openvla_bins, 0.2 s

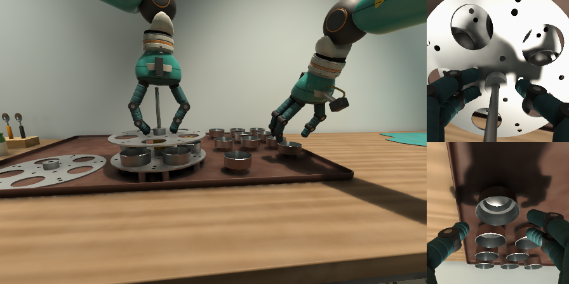R 193 -23 472, -15 77 62, -95 7 -31, 66, tips 0 -42 146, 12 41 147, -12 41 147. L -115 -34 418, -3 98 21, 96 -3 28, 40, tips 0 29 145, 12 -28 147, -12 -28 147. Base. Head 27 13. Camera 150, 0 -97 -22

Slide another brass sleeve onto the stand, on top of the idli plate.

128 128 128 128 128 128 134 128 128 128 128 128 128 128 128 128 128 116 128 128 126 128 82 128 128 128 128 128 128 128 128 128 128 128 128 128 128
